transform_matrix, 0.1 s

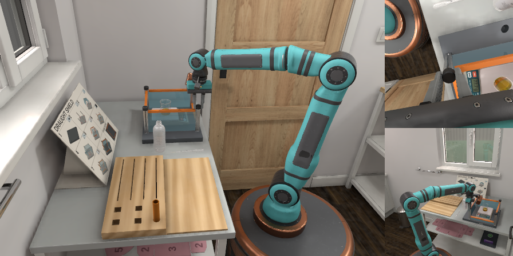R 526 -57 960, 0 0 -100, 90 43 0, 24. Base. Camera 154 1159 1572, 27 -82 -50, -95 -33 2
matrix: -0.428 0.904 0.003 0.526 0.904 0.428 0.000 -0.057 -0.001 0.003 -1.000 0.960; gripper: 0.024
base: 0.000 0.000 0.000

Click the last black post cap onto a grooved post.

matrix: -0.428 0.904 0.002 0.526 0.904 0.428 -0.001 -0.056 -0.002 0.002 -1.000 0.961; gripper: 0.035
